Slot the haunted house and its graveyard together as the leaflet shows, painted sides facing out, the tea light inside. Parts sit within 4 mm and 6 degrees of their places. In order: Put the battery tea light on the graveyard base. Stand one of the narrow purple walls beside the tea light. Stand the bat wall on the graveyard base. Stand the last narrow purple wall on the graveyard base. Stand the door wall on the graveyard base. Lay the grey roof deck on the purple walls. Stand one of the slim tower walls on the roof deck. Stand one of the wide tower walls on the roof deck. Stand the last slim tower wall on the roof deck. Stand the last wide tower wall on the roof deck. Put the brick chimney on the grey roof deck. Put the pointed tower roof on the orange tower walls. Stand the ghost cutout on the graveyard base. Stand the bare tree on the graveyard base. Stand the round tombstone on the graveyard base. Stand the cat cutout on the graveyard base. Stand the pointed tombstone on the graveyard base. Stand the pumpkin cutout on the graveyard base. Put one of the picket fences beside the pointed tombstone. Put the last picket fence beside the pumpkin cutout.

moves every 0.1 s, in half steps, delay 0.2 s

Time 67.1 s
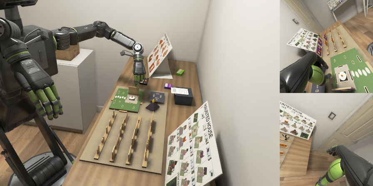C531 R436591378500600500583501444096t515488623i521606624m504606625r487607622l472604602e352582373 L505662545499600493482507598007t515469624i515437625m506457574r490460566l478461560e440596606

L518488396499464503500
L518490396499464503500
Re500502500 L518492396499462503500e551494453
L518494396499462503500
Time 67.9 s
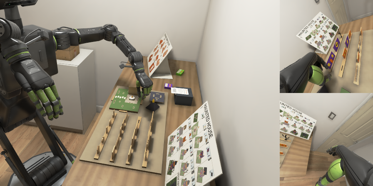C531 R436592378499600500583501444096t515488623i521606624m504606625r487607622l472604602e352582373 L513659500498600493433504574007t515469624i515437625m506457574r490460566l478461560e461595586

L519504398499462503500e553500397
L520508397499462503500e546500389
L519510398499460503500
L516516402498462501500
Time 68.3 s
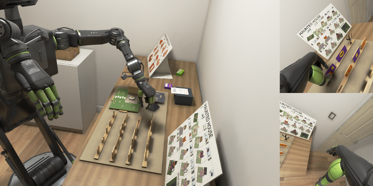C531 R436592378499600500583501444096t515488623i521606624m504606625r487607622l472604602e352582373 L519661475497600492413502549007t515469624i515437625m506457574r490460566l478461560e471595565

L516522406498464501500
L515532419499466503500
L511540436498470501500
L506546464498476501500
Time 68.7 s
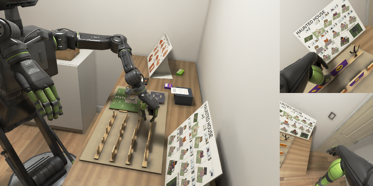C531 R436592378500600500583501444096t515488623i521606624m504606625r487607622l472604602e352582373 L522665457498600491404500528007t515469624i515437625m506457574r490460566l478461560e475600541

L502546487498484501500
L499538498
L499528503e496512486
L498514504
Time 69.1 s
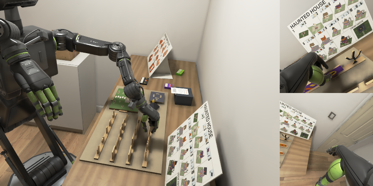C531 R436592378500600501583501444096t515488623i521606624m504606625r487607622l472604602e352582373 L523676452498599489401500516007t515469624i515437625m506457574r490460566l478461560e474606531

L499502503
hold
hold
hold
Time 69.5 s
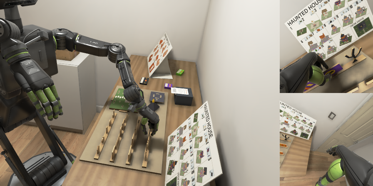C531 R436592378500600501583501444096t515488623i521606624m504606625r487607622l472604602e352581373 L523677452498599489401500516007t515469624i515437625m506457574r490460566l478461560e474606531

hold
L499498503
L500498504
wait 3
Lt500495500i500504500
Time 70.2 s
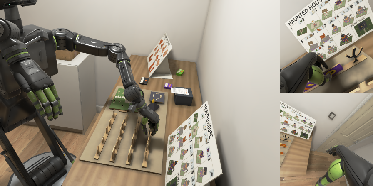C531 R436592378500600501583501444096t515488623i521606624m504606625r487607622l472604602e352581373 L523677452498599489401500516007t515469624i515437625m506457574r490460566l478461560e474606531

hold
Li501505500
Lt500495500i501505500
Lt500496500i501504500
Lt500496500i500505500
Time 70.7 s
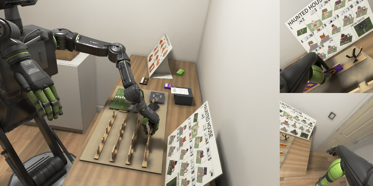C531 R436592378500600501583501444096t515488623i521606624m504606625r487607622l472604602e352581373 L523677452498599489401500516000t515464624i516442625m506457574r490460566l478461560e474606531

Lt500495500i500505500
Lt500499499i500501499
Lt500496498i501504498m500500498r500499498l501500499
Lm500500497r500500497l501500497
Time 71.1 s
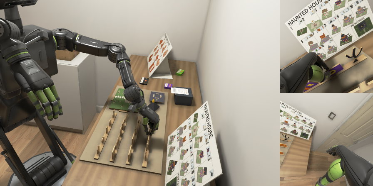C531 R436592378500600501583501444096t515488623i521606624m504606625r487607622l472604602e352581373 L523677452498599489401500516000t515461625i516445626m506457574r490460566l478461560e474606531

Lt500493499i501506499
Lt500494499m500500497r500500497
L498488501m500500497l500499498
L498470501
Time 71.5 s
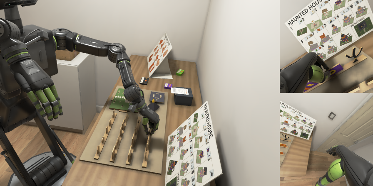C531 R436592378500600501583501444096t515488623i521606624m504606625r487607622l472604602e352581373 L523677452498599489401500516000t515460625i516445626m506457571r491460563l479461557e474606531

L499458503500506500500r499499498
L498456504500518500500
L497458507500528500500
L498454513499534498500
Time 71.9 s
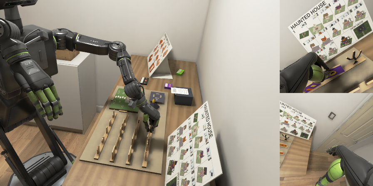C531 R436592378500600501583501444096t515488623i521606624m504606625r487607622l472604602e352581373 L523669452497599490403500525000t515460625i516445626m506457569r490459561l479460555e475603534

L498454520499536498500
L496456525500536500500
L495462531500538500500e499480542
L494464534498538501500
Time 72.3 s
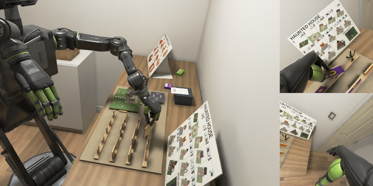C531 R436592378500600501583501444096t515488623i521606624m504606625r487607622l472604602e352581373 L523661456496599491411501546000t515460625i516445626m506457569r490459561l479460555e475599543

L495468538498536501500
L494474541499538498500
L493476544499538498500
L492480545500538500500
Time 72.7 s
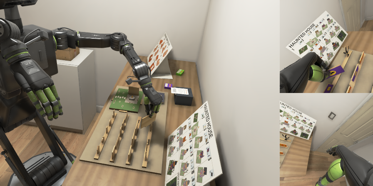C531 R436592378500600501583501444096t515488623i521606624m504606625r487607622l472604602e352581373 L522655464494599492428501569000t515460625i516445626m506457569r490459561l479460555e474596553

L492482545500538500500
L492484545500538500500
L493486546500538500500
L493488546498538501500
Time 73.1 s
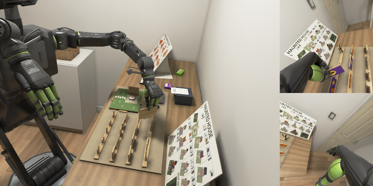C531 R436592378500600501583501444096t515488623i521606624m504606625r487607622l472604602e352581373 L520651473492599494450502587000t515460625i516445626m506457569r490459561l479460555e472597562

L491492547500538500500
L491492547500538500500
L493492546500538500500
L492492545500538500500
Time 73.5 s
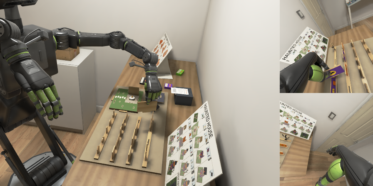C531 R436592378500600500583501444096t515488623i521606624m504606625r487607622l472604602e352581373 L519649485490599496480502598000t515460625i516445626m506457569r490459561l479460555e471600566

L491496547500538500500t502495499i501507498
L491496547500536500500e500498500
L490496546500536500500e505498492
L490494546500538500500e504498491
